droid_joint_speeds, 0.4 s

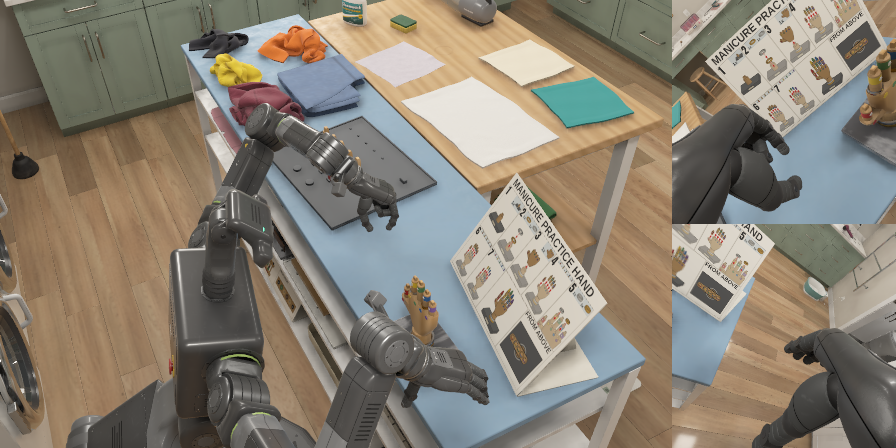R joints 156 69 -86 94 -83 109 -154, 412 -400 322, 0 0 -100, 100 0 0, 96, tips 15 -12 123, 21 106 124, 4 106 125, -13 107 122, -28 104 102. L joints 142 45 -87 113 97 -83 63, 457 113 227, 0 -10 -100, -98 19 -2, 16, tips 15 -24 124, 15 -67 125, 7 -44 74, -10 -40 66, -21 -39 60. Torso joints 145. Base. Camera 146 -986 1296, 14 72 -68, 97 -24 -5

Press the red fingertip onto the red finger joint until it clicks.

[0.01, -0.01, 0.00, -0.01, 0.00, 0.01, 0.00, 0.00, 0.000, 0.000, 0.000, 0.000, 0.000, 0.000, 0.000, 0.000, 0.000, 0.000, 0.000, 0.000, 0.000, 0.000, 0.000, -0.05, 0.62, -0.04, 0.11, -0.07, -0.09, -0.38, 0.85, 0.000, -0.004, -0.001, 0.001, 0.007, -0.001, 0.000, 0.000, 0.000, 0.000, -0.003, 0.000, 0.000, 0.000, 0.000, -0.003, 0.000, 0.000, 0.000]
